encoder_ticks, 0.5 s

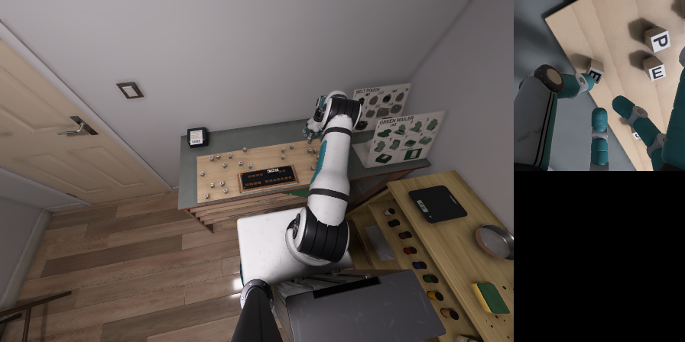R joints 26 69 59 0 52 -128, 679 -300 903, 0 0 -100, -21 98 0, 29, tips 0 -23 146, 113 -37 129, 13 18 147, -13 18 146, -112 -37 130. Torso joints 818. Base. Head -10 60. Camera 10 173 1748, 49 -9 -87, -17 -98 0
2343,2837,2714,2049,2644,591,29,0,-23,146,113,-37,129,13,18,147,-13,18,146,-112,-37,130,818,0,0,2048,1934,2730

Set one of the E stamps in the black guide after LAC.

2348,2889,2650,2047,2650,529,29,0,-23,146,112,-36,130,13,18,147,-12,18,147,-112,-36,130,818,0,0,2048,1933,2730
